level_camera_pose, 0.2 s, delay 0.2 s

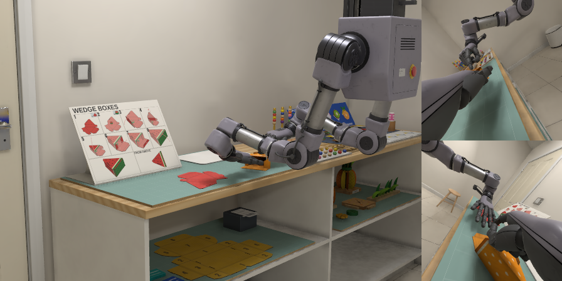R 243 442 2222, -36 91 -22, -77 -42 -48, 0, tips 33 78 95, 26 110 121, 5 40 64, -11 37 59, -27 36 54. L 134 495 2072, 19 96 23, -59 30 -75, 27, tips 56 -104 74, 30 -140 101, 5 -151 106, -20 -145 97, -44 -122 85. Base. Camera 1297, 0 17 99, 100 0 0
R561610806464591478423458452000t500500500i500500500m500500500r500500500l500500500 L534624768519596523441530425027t500500500i500500500m500500500r500500500l500500500 B500500500

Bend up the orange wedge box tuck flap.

R565610807468593481420463453000t500501500 L533624768519596523440529425027i500497496m500497496l500499499
